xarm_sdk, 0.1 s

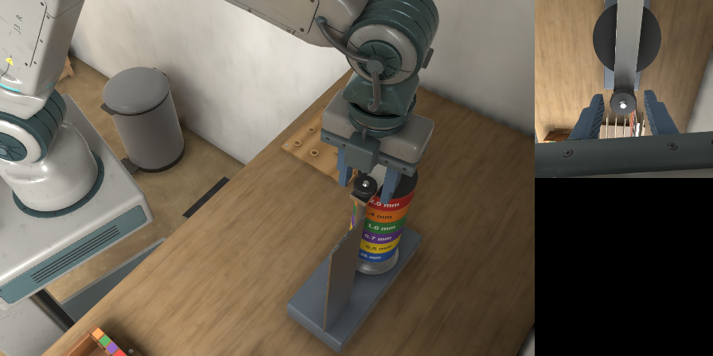R 363 -455 312, 0 0 -100, 37 -93 0, 46. Base. Camera 58 -698 822, 33 51 -79, 80 -60 -5
arm.set_servo_cartesian([363.2, -454.9, 312.3, 180.0, 0.1, 21.6])
arm.set_gripper_position(354)
base.move(0.0, 0.0, 0.0)

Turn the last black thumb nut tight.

arm.set_servo_cartesian([363.2, -454.8, 312.1, 180.0, 0.1, 33.2])
